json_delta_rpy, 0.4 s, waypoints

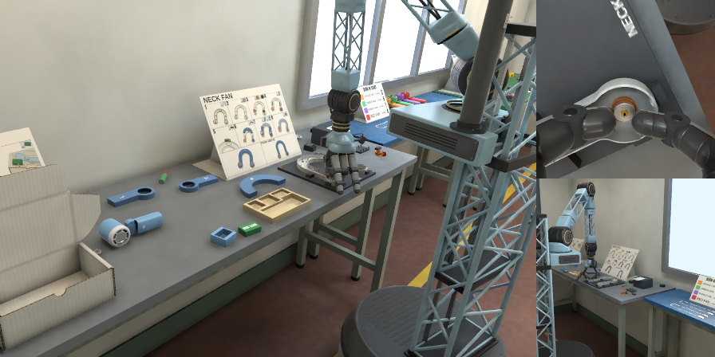R 345 243 27, -3 1 -100, -94 33 3, 13, tips 0 -21 158, 30 114 166, 0 15 160, -30 114 166. Base. Camera -644 1282 626, 73 -55 -40, -58 -81 7

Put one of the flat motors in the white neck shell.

{"arm": {"position": {"x": 0.2, "y": 0.1, "z": 1.8}, "rotation": {"roll": -0.1, "pitch": -0.1, "yaw": 0.0}, "grip": 0.11, "thumb": {"thumb_x": 0.0, "thumb_y": 0.0, "thumb_z": -0.2}, "index": {"index_x": 0.0, "index_y": -1.5, "index_z": 1.3}, "middle": {"middle_x": 0.0, "middle_y": 4.2, "middle_z": 1.0}, "ring": {"ring_x": 0.0, "ring_y": -1.3, "ring_z": 1.1}}}
